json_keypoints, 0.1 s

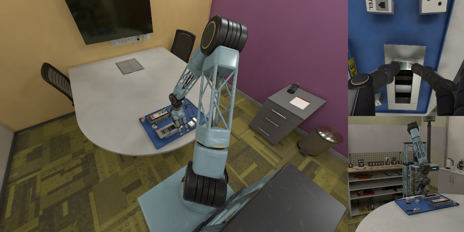R 553 -213 823, 0 0 -100, -100 1 0, 21, tips 0 -24 176, 30 117 164, 0 21 178, -30 117 164. Camera 7 160 1654, 56 -36 -75, -54 -84 0
{"arm": {"points": [553.7, -213.5, 943.3, 574.0, -213.2, 823.3, 533.0, -212.8, 823.4], "thumb": [0.0, -23.6, 175.8], "index": [30.3, 116.9, 163.8], "middle": [0.0, 20.7, 177.9], "ring": [-30.3, 116.9, 163.8]}}

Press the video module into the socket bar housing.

{"arm": {"points": [556.8, -217.4, 956.0, 585.0, -218.3, 836.8, 535.6, -220.0, 835.4], "thumb": [0.0, -27.2, 176.1], "index": [30.3, 123.2, 158.5], "middle": [0.0, 25.1, 178.3], "ring": [-30.3, 123.2, 158.5]}}
